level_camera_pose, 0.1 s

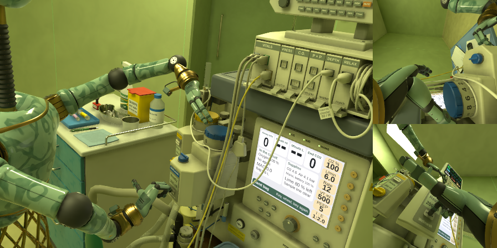R -1 533 840, 76 20 62, 25 -97 0, 7, tips 104 15 35, 17 37 100, 4 34 54. L 88 333 921, 63 76 -15, 4 16 99, 81, tips 13 22 97, 18 -100 97, 3 -101 99. Camera 1571, 3 36 93, 100 -8 0
R500633460576520562525403500007t500500500i500500500m500500500 L522583480563576485504516599081t500500500i500500500m500500500

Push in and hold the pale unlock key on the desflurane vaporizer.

R501634460576520561525403500016i500519507 L523584481563576485504516599081
